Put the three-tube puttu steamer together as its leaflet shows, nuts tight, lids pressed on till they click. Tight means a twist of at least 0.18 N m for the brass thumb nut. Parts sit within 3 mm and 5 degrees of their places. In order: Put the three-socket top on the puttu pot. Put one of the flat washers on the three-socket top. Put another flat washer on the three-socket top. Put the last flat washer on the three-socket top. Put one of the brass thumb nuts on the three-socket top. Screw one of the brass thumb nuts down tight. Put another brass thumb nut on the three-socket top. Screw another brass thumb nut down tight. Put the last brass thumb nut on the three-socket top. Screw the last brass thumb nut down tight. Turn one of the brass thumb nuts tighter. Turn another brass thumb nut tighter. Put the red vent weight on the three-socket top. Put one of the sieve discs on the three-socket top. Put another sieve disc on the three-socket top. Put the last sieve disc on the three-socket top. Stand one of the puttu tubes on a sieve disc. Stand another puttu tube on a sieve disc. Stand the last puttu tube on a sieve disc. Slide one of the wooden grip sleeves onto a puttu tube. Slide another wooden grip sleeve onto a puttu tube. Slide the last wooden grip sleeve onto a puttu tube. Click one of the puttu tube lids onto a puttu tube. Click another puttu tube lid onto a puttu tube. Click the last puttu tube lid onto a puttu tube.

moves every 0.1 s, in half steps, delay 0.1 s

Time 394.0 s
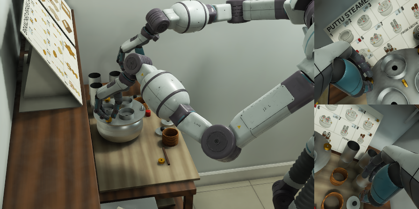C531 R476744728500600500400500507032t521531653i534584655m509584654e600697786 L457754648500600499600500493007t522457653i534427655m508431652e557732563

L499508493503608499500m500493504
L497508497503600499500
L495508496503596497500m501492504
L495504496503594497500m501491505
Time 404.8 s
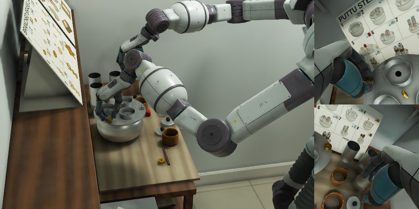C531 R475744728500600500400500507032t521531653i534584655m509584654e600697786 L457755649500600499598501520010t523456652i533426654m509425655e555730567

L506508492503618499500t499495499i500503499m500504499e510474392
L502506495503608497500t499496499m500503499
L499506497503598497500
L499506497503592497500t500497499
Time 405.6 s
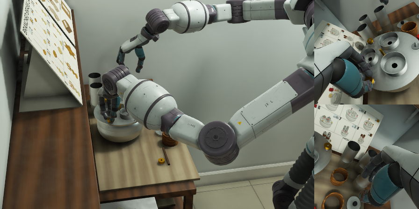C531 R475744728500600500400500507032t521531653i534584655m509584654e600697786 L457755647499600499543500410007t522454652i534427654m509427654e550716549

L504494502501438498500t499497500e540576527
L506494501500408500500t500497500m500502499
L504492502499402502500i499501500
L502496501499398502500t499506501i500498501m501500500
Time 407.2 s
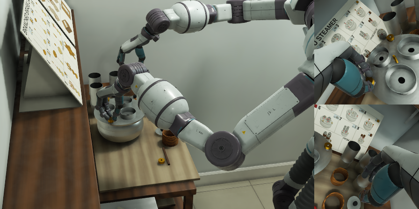C531 R476744728500600500400500507032t521531653i534584655m509584654e600697786 L458755647499600498579500438008t522458654i533427655m509432652e557728553

L495504496503596497500t499499499m501490505
L495502498503574497500m501489505e470456504
L496500500503510497500m501488505
L497496501501450498500m500489505
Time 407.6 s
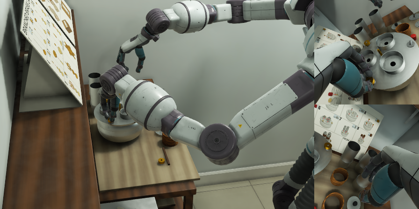C531 R475744728500600500400500507032t521531653i534584655m509584654e600697786 L457754647499600500545500411010t521457653i533427655m510425656e552721552

L504498502501418498500m500497501
L504492502502408501500m499504498
L503496503501404503500m500506497
L502502505499398502500
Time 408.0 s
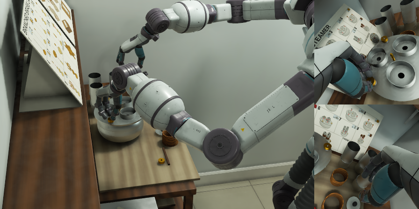C531 R476743728500600500400500507032t521531653i534584655m509584654e600697786 L458753647501600501588500452010t521457653i533427654m509425655e556727553

L501500507497390501500m500502499
L500502509497382501500e493524598
L498506508495376502500e484514620
L500510504495418502500e489506587
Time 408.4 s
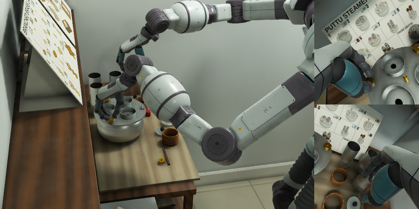C531 R475744728500600500400500507032t521531653i534584655m509584654e600697786 L458754648501600502596499529009t521457653i533427654m509426654e556733570

L501512503495510502500e503502493
L500512496497586501500e511492413
L502510490500616500500m500502500e512482387
L502508490503616499500e506474400
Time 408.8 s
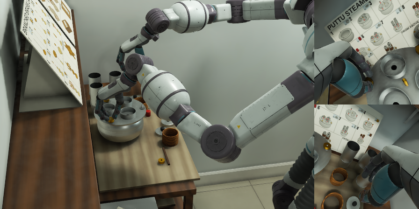C531 R476744728500600500400500507032t521531653i534584655m509584654e600697786 L458755648500600499600500495010t522457653i533427655m509426654e557731562

L499508493503608499500t499501501
L497508497503600499500
L497506497503596499500m500501500
L496504494503594497500t499500501
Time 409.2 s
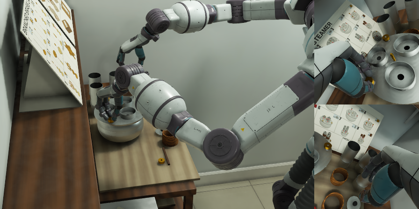C531 R476744728500600500400500507032t521531653i534584655m509584654e600697786 L458755648499600499572499431011t522458653i534426655m509427655e555724550

L495500496503590497500t498500500
L496496498503542499500i500503500
L498494499503476499500i500504499
L503492499501428498500
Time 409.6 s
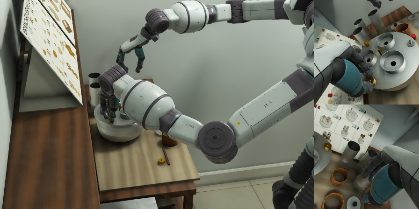C531 R475744728500600500400500507032t521531653i534584655m509584654e600697786 L457755647500600500550500413011t520458654i534427655m509427655e552720551

L503492499500412500500m500499500
L504496502499408502500t501499500
L502502505499406502500i500499500
L499502506499398502500
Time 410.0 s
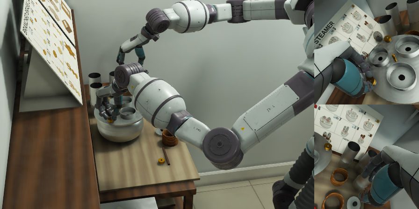C531 R475744728500600500400500507032t521531653i534584655m509584654e600697786 L458754647501600501591499459009t521457654i534428654m509427655e556726552

L499500506497390501500
L501504507497380501500
L501508507495378502500e484512627
L501508507495412502500
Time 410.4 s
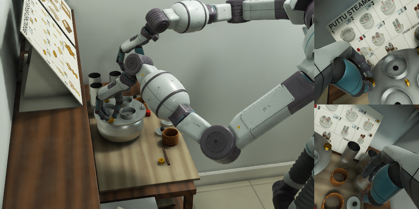C531 R475744728500600500400500507032t521531653i534584655m509584654e600697786 L458754648500600503593499537010t521457654i534427654m509426655e555732571

L500502504493460501500
L500504500496490500500m500502499
hold
Lt500501499m500502499
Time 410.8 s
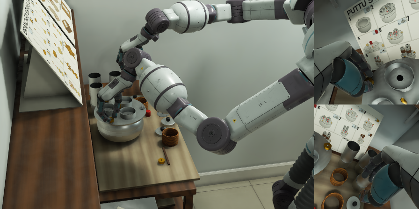C531 R475744728500600500400500507032t521531653i534584655m509584654e600697786 L458755648499600501584500554010t521457654i534427654m509426655e554731578

L502504501498520499500
L504508500498566499500
L506510496501604498500m500502499e517496385
L506508492503620499500e517484376
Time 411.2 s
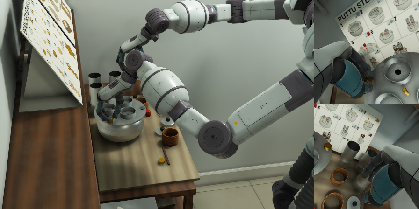C531 R475744728500600500400500507032t521531653i534584655m509584654e600697786 L458755648500600499598500518012t521458653i534427654m509425655e555731566

L503506493503618499500m500503499e512474393
L502506495503608499500t500499501e503470420
L500506496503598497500i499502500m500503500
L499506497503592497500
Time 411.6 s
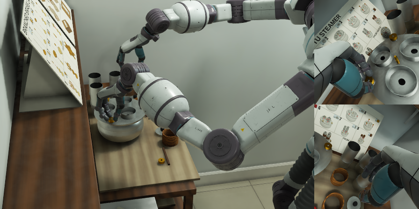C531 R476744728500600500400500507032t521531653i534584655m509584654e600697786 L459755647499600498584500445012t521458654i534425655m509426655e555724550

L499504497503590497500t500498500
L499502497503588497500i499502500e472460503
L499498497503556497500e483480514
L500494500502490496500i499503499e515538525
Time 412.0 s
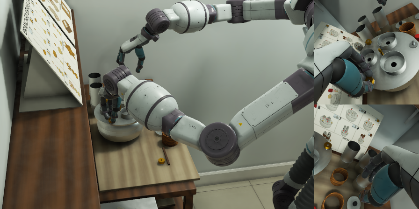C531 R475744728500600500400500507032t521531653i534584655m509584654e600697786 L458755647499600500543500410011t522458654i533425655m509427655e551718549

L504494502501434498500m500502499e541576530
L504496500500408500500i500502499m500501499
L504492502499402502500m500501499
L504498502497398501500t500500499i501499500
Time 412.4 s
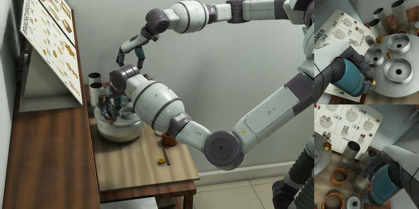C531 R475743728500600500400500507032t521531653i534584655m509584654e600697786 L459753647500600501583500444008t521457654i533428654m509428654e558730554

L502502505497390501500t500501500m500499500
L499502506497380501500t500501500
L498504508497374501500
L500510509495388502500
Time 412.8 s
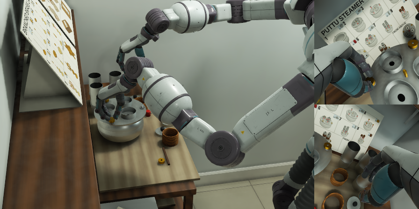C531 R475744728500600500400500507032t521531653i534584655m509584654e600697786 L459754648501600502598499520009t521457653i534427654m509427654e559737571

L500512504495470502500m500499501
L502516501496562500500e508500435
L502516492498614499500e510490382
L502514490501622498500e506478386
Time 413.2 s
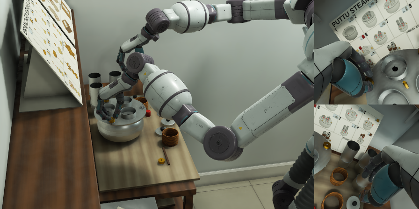C531 R476744728500600500400500507032t521531653i534584655m509584654e600697786 L459755648500600499600500503008t521457653i534427654m509430652e559736567

L501512494503614499500m501496503
L497512497503606497500m501494504
L495510496503600497500m501492505
L495508496503598497500m501491505
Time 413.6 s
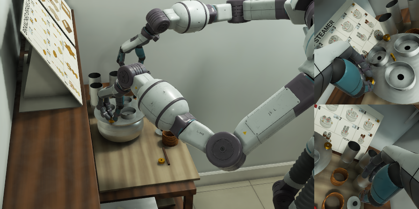C531 R476744728500600500400500507032t521531653i534584655m509584654e600697786 L459755647499600499575500433008t521457653i534427654m509432652e557728553

L495504496503596497500m501490506
L496500498503550497500m501489506e487494523
L497498501503478497500m500488506e516532518
L503500503501426498500
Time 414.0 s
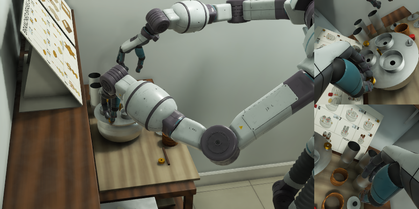C531 R475744728500600500400500507032t521531653i534584655m509584654e600697786 L458754647500600500550500413009t521457653i534427654m509428655e555727555

L504498502500406500500m500490504
L501500503499402502500m500493502
L500500504499396502500m500504497
L499500506497388501500m500507496
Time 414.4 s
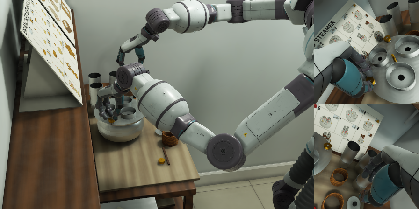C531 R475743728500600500400500507032t521531653i534584655m509584654e600697786 L459754647500600501593500463013t521457653i534427654m509421657e560735559

L501502507497380501500
L500504509497374501500m500503499
L501510507495400502500
L501512503495488502500
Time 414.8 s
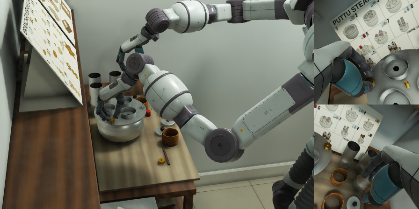C531 R475744728500600500400500507032t521531653i534584655m509584654e600697786 L459755648500600502592499540011t521458653i534427654m509425655e561739580

L501512498496576500500e507496422
L501510489498618499500e507488378
L501508489500622500500m500502500e501476388
L499508493503614499500
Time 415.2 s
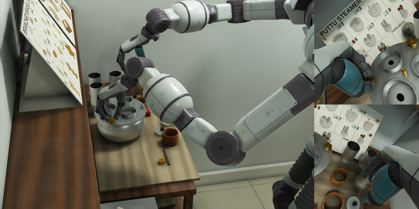C531 R476744728500600500400500507032t521531653i534584655m509584654e600697786 L459755648500600498597500478012t523458653i534425655m509426655e561736563

L498508495503606497500t498499500
L497506497503600497500
L498504495503596497500i499503500
L496500494503592497500t499498499
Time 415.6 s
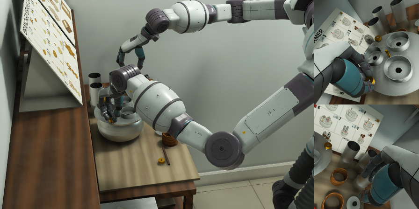C531 R475744728500600500400500507032t521531653i534584655m509584654e600697786 L459755647499600499560500420012t521458654i534425655m509426655e556728555

L498500495503566497500t499498499i499504499m500502499
L497500497503532499500
Lt501500500i499505499m500499500
Lt501501500
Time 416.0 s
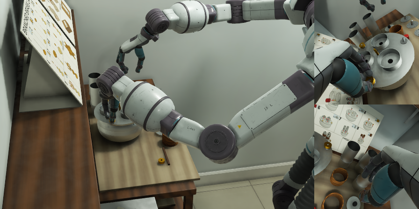C531 R475744728500600500400500507032t521531653i534584655m509584654e600697786 L458755647499600501533501406010t521457653i534425655m509428654e553724556

Li499505499
L501502498499486497500e510514502
L504500500498452499500i499504498
L509496504498422499500e536544492
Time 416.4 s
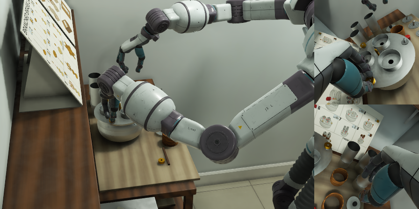C531 R475744728500600500400500507032t521531653i534584655m509584654e600697786 L459754647500600500545500411009t521457653i533429654m509426654e555727556

L509494504499404502500i500501499e537546501
L507494503499398502500e531544523
L505498502499396502500i501498501m500503499
L502500505497388501500i501497501
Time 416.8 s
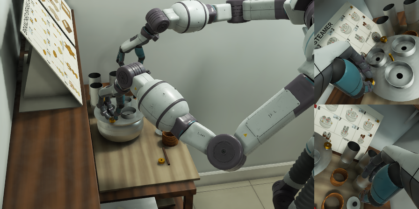C531 R475744728500600500400500507032t521531653i534584655m509584654e600697786 L460753648501600501591500459009t521457653i533430654m509426655e561735559

L499502506497380501500m500501500
L498504508497374501500
L499510506495388502500e490504614
L502512505495470502500e496500529
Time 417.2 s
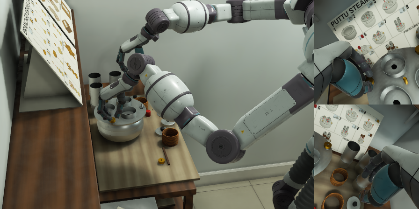C531 R475744728500600500400500507032t521531653i534584655m509584654e600697786 L460754649500600502592499539010t521457653i534427654m509427654e561740580

L503516499495562502500m500499500e506500434
L502516490498614499500e509494383
L501512489501622498500m500496503
L497508492503616499500m501494504
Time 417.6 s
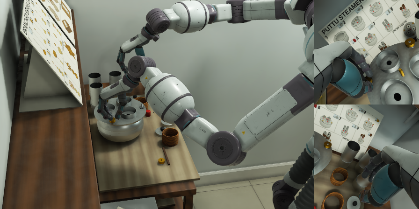C531 R476743728500600500400500507032t521531653i534584655m509584654e600697786 L461755648500600499598500482007t521458653i534427654m509432651e561738565

L495508496503610499500m501492505
L495506496503604497500m501490506
L494504495503602497500i500499500m501489506
L493500497506596496500m501487507
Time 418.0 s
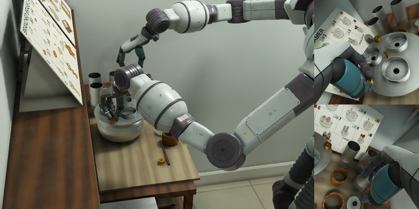C531 R476744728500600500400500507032t521531653i534584655m509584654e600697786 L460755648499600498561499420007t521457653i534427654m509432652e557729555

L494498499505538498500m501487506e489490515
L497498501503466497500m501487506
L503500503501418498500
L504498502500402500500
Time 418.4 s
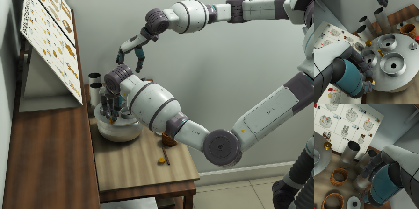C531 R475744728500600500400500507032t521531653i534584655m509584654e600697786 L460754647500600500565500424012t521457653i534426654m509424656e558730556

L501502503500398500500
L499500506499392502500m499505497
L499500506497384501500m499508496
L501500507497382501500
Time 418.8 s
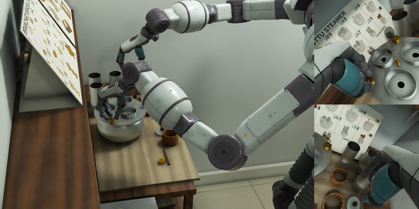C531 R475744728500600500400500507032t521531653i534584655m509584654e600697786 L460754648501600501599499488012t522458653i534426654m509423656e562738566

L501504507497388501500m500504498e488506602
L501508507495408502500
L501510503495486502500m500505498
L500512500496568500500e506498428
